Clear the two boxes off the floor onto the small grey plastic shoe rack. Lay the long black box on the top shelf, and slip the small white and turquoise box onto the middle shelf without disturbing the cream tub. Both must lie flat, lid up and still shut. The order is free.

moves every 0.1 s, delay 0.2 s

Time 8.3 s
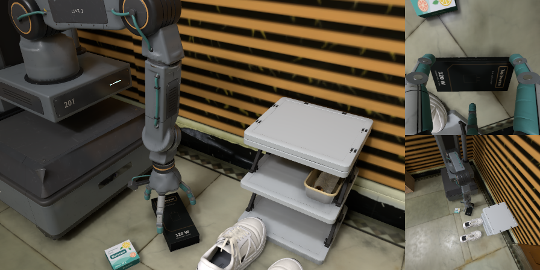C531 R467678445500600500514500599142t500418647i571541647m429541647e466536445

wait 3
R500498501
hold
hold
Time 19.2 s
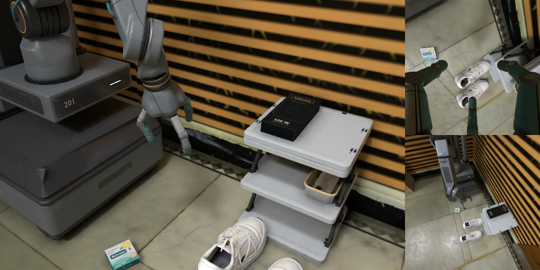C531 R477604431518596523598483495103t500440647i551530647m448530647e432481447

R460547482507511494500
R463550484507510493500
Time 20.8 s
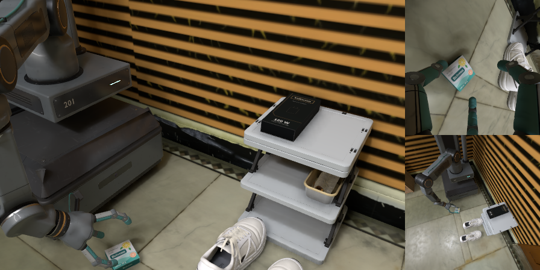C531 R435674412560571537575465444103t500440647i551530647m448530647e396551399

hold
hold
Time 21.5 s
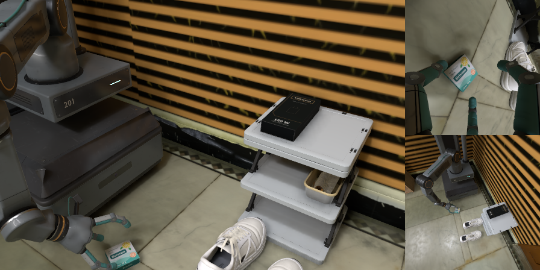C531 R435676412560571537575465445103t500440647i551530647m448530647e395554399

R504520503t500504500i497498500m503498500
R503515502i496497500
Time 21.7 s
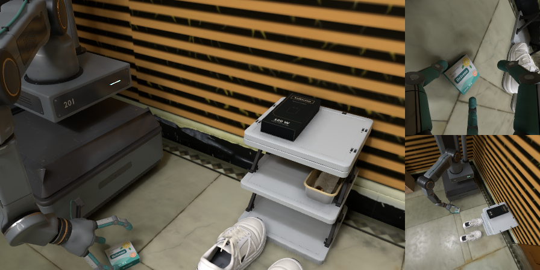C531 R435680412560571538577465446103t500440647i551530647m448530647e396558400

R502511502t500505500i496498500
R502506501t500510500i489494500m510494500
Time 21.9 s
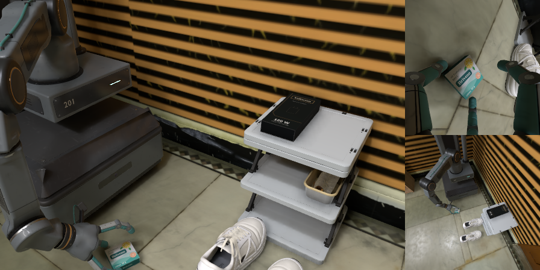C531 R436684413559571539577465447102t500441647i551530647m449530647e398562400

R501504501i489494500
R500501500t500507500i490494500m510494500
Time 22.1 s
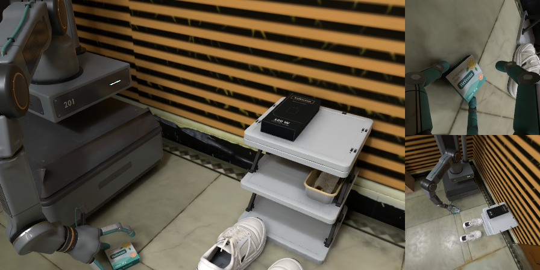C531 R437686413559571539577465447096t500444647i548528646m451528647e398564401

Rt500495500i499500500m501499500
Rt500496500i501500500m501498500
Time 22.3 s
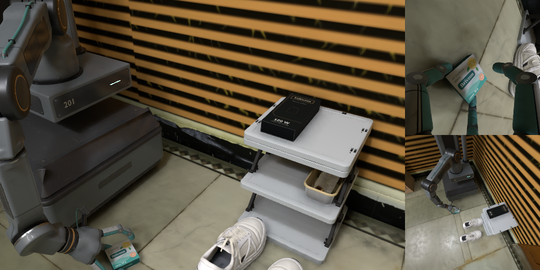C531 R437687413559571539577465447083t500450647i541524647m456526647e398565401

Rt500502499i497498499m505495499
Rm505496499
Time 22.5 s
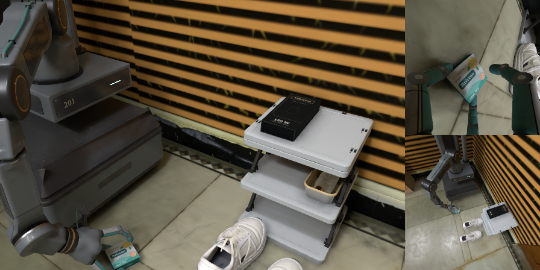C531 R437687413559571539577465447080t500450647i538522647m457526647e398565401

Ri496498500
Rm503497500
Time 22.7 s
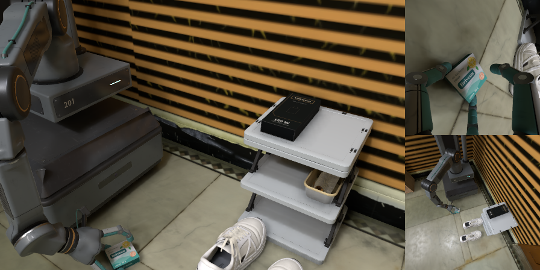C531 R437687413559571539577465447081t500448647i539522646m457525647e398565401

Rm503496500
R502495501
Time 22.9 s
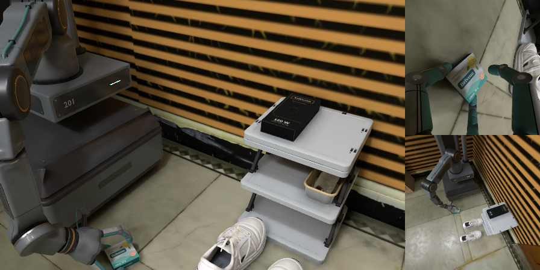C531 R437687413559571539577465447077t500449646i535520646m459525647e398565401

R504491503
R506486504
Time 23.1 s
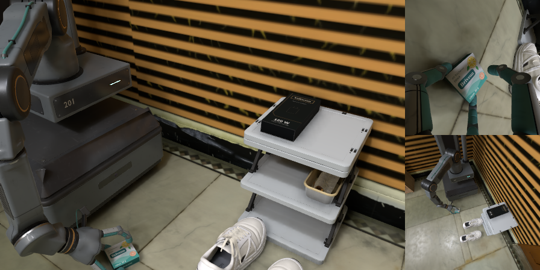C531 R437687413559571539577465447077t500449646i535520646m458525647e398565401

R508483505
R508483505
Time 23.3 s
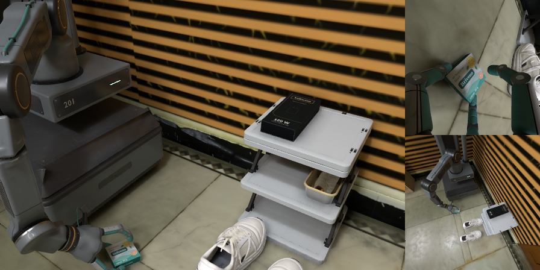C531 R438686414559571539577465447077t500449646i535520646m458525647e399564401

R506486505
R504491503
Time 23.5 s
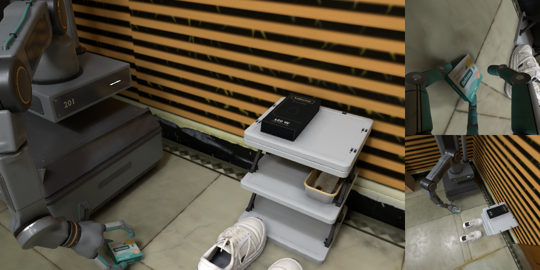C531 R439683415559571539577465447077t500449646i535520646m458525647e400561401

hold
R500498500
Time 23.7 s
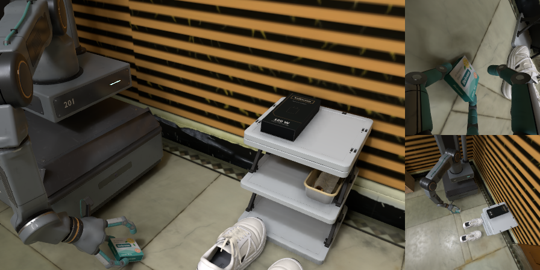C531 R440680416559571539577465447077t500449646i535520646m458525647e401558401

hold
hold
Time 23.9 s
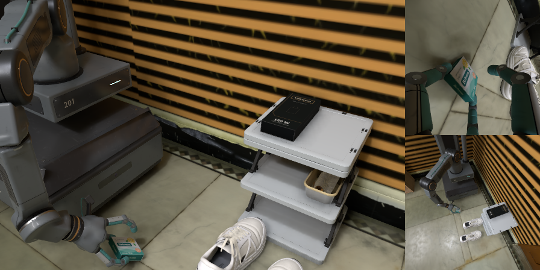C531 R441680416559571539577465447077t500449646i535520646m458525647e402557401

hold
Rt500505500i498499499m504494499
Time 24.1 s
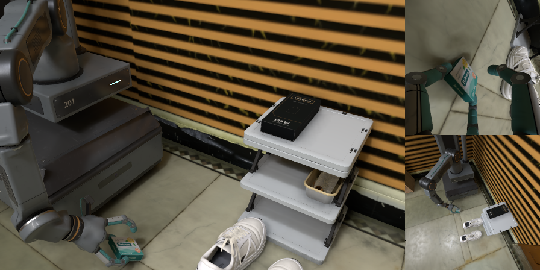C531 R440680416559571539577465447077t500449646i535520646m458525647e402557401

Rt500509499i494496498m509491498
Rt500512499i491495498m512489498
hold
Rt500513499i493496499m513488498
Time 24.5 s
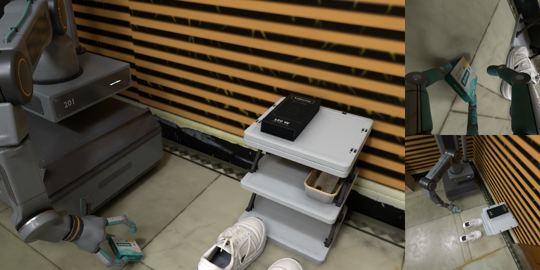C531 R440680416559571539577465447074t500449646i533519645m459524647e402557401

Rm513487497
Rt500511499m512486497
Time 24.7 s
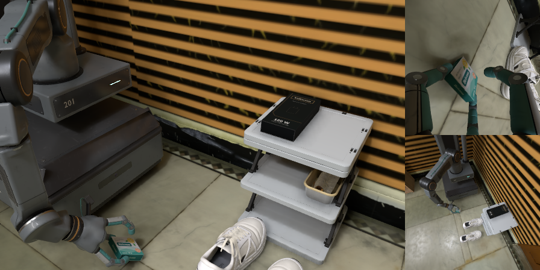C531 R440680416559571539577465447069t500451646i527516644m460524647e402557401

R501498500
R503495500500500499500
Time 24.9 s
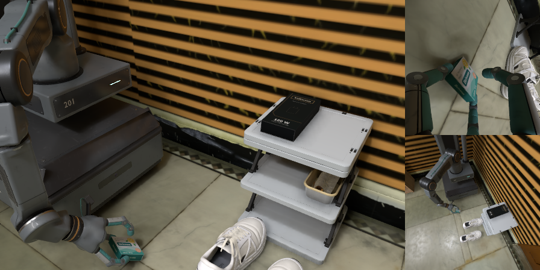C531 R440680416559571539577465447067t500451646i525514644m460525647e402557401

R505489500501499498500m511485497
R510480500503499495500
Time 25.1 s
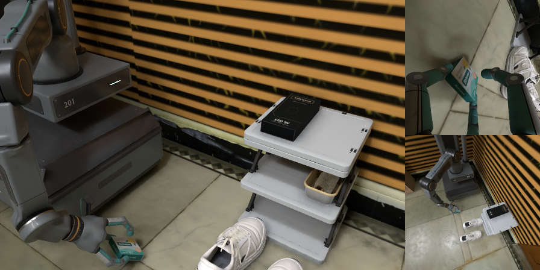C531 R441680416559571539577465447065t500451646i523513644m461525647e402557401

R516470500506498493500
R522460499508497490500m511484497
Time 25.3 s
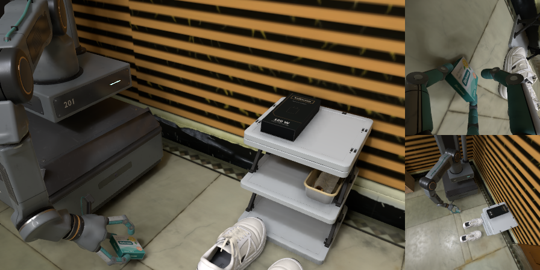C531 R442678416560569540577464448065t500451647i523513644m461525647e402556401

R526452499509496488500
R530449499509497487500
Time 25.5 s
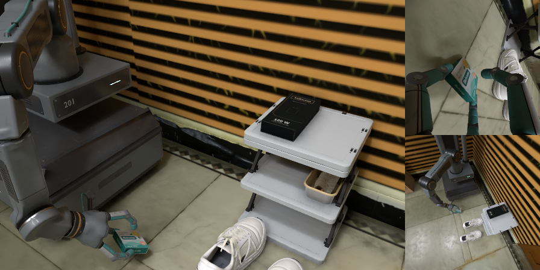C531 R445672416562565543576463447065t500451647i523513644m460525647e403554401

R534451499509497487500
R539455500510496487500
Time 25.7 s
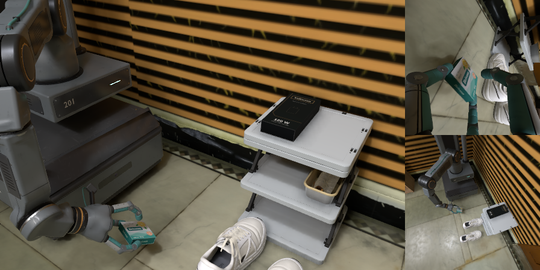C531 R450663416566558548574460447065t500451647i523513644m460524647e404551401

R543458499510496487500
R548464500509496488500m510484497
